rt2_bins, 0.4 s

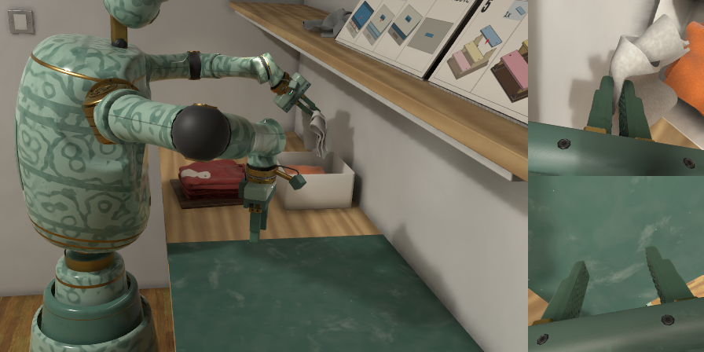R 383 -286 141, 0 0 -100, -41 -91 0, 60. L 655 235 275, 79 1 -62, -62 0 -79, 8. Base. Camera 129 -1407 693, 21 91 -35, 98 -21 5

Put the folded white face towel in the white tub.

0 128 128 128 128 128 128 117 143 127 121 128 138 127 245 128 128 128
